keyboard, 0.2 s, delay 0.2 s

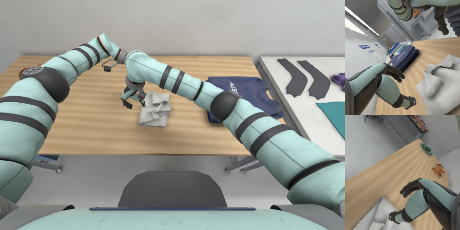R -153 438 321, 24 97 -1, -97 24 6, 50, tips 12 8 105, 17 70 105, 3 71 105. L -141 436 492, 25 97 -1, -97 25 6, 49, tips 13 -8 104, 18 -70 105, 3 -71 105. Base. Head 0 53. Camera 1393, 0 85 53, 100 0 0

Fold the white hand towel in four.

R> f21 s1 k1 L> f21
